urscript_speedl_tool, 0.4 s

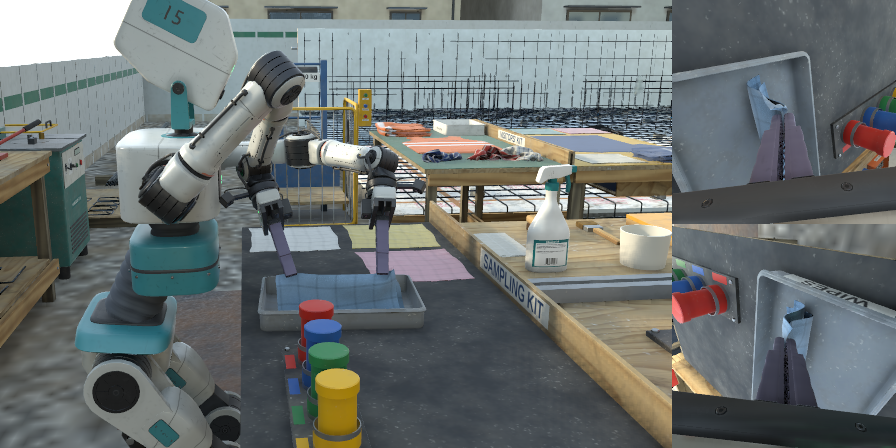R -96 464 1438, 32 77 -56, -5 60 80, 2. L 99 464 1449, -1 80 -60, 4 -60 -80, 3. Base. Camera 558, 0 24 97, 100 0 0

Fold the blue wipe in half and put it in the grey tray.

speedl(in_tool([0.000, 0.058, 0.006, -0.17, 0.02, 0.06]), a=5) # right
rq_move(255) # right
speedl(in_tool([0.000, -0.058, 0.004, 0.19, -0.02, -0.01]), a=5) # left
rq_move(243) # left
set_base([0.000, 0.000, 0.000])
